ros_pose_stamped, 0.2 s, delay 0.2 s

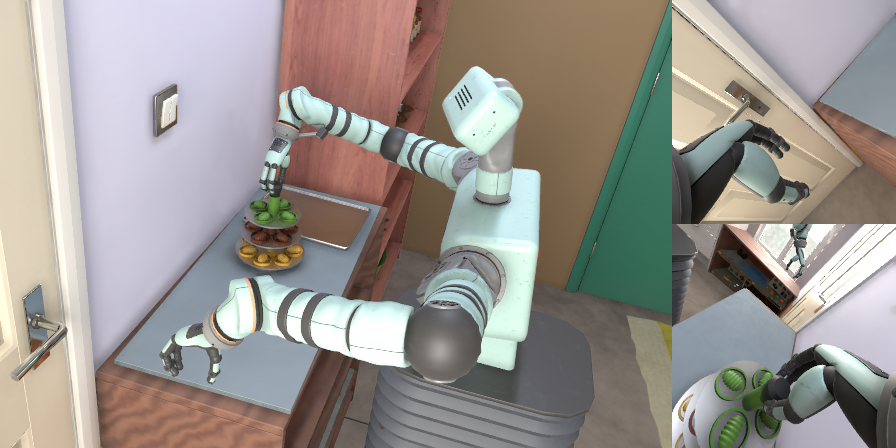R 541 -212 211, -1 -1 -100, 21 98 -1, 28, tips 12 18 105, 18 59 105, 3 59 105. L 441 420 197, 0 0 -100, -100 3 0, 45, tips 13 -10 105, 18 -68 106, 3 -68 106. Base. Camera 94 1142 948, 18 -85 -50, -95 -27 12
right_pose: {position: {x: 0.5410, y: -0.2122, z: 0.2112}, orientation: {x: -0.105, y: -0.994, z: 0.003, w: 0.007}}
right_gripper: {position: 0.0280}
right_thumb: {thumb_x: 0.0122, thumb_y: 0.0183, thumb_z: 0.1045}
right_index: {index_x: 0.0179, index_y: 0.0593, index_z: 0.1054}
right_middle: {middle_x: 0.0032, middle_y: 0.0586, middle_z: 0.1053}
left_pose: {position: {x: 0.4408, y: 0.4202, z: 0.1965}, orientation: {x: 0.697, y: -0.717, z: 0.001, w: 0.001}}
left_gripper: {position: 0.0454}
left_thumb: {thumb_x: 0.0127, thumb_y: -0.0104, thumb_z: 0.1048}
left_index: {index_x: 0.0182, index_y: -0.0684, index_z: 0.1057}
left_middle: {middle_x: 0.0034, middle_y: -0.0682, middle_z: 0.1056}
base: {forward: 0.0000, left: 0.0000, turn_left: 0.000}

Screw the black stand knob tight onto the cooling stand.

right_pose: {position: {x: 0.5412, y: -0.2121, z: 0.2102}, orientation: {x: -0.514, y: -0.858, z: 0.003, w: 0.007}}
right_gripper: {position: 0.0130}
right_thumb: {thumb_x: 0.0137, thumb_y: 0.0268, thumb_z: 0.1035}
right_index: {index_x: 0.0177, index_y: 0.0536, index_z: 0.1042}
right_middle: {middle_x: 0.0033, middle_y: 0.0557, middle_z: 0.1045}
left_pose: {position: {x: 0.4403, y: 0.4200, z: 0.1968}, orientation: {x: 0.697, y: -0.717, z: 0.001, w: 0.001}}
left_gripper: {position: 0.0460}
left_thumb: {thumb_x: 0.0128, thumb_y: -0.0105, thumb_z: 0.1048}
left_index: {index_x: 0.0182, index_y: -0.0686, index_z: 0.1058}
left_middle: {middle_x: 0.0035, middle_y: -0.0683, middle_z: 0.1055}
base: {forward: 0.0000, left: -0.0001, turn_left: 0.000}
